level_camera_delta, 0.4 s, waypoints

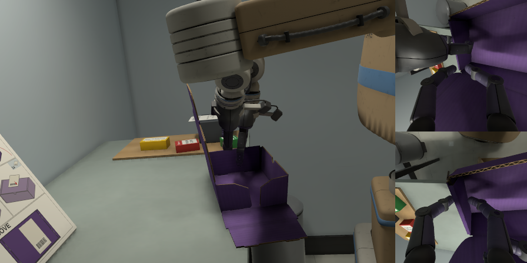R 76 302 910, -16 97 16, -21 12 -97, 26, tips 0 -21 146, 0 21 147. L 40 235 853, -8 75 66, -6 65 -75, 16, tips 0 16 146, 0 -17 146. Base. Camera 344, -3 24 97, 99 11 0

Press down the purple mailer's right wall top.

R492464496490481495494t500505500i500495500 L506488437486479505487t500498500i500502500 B500500500
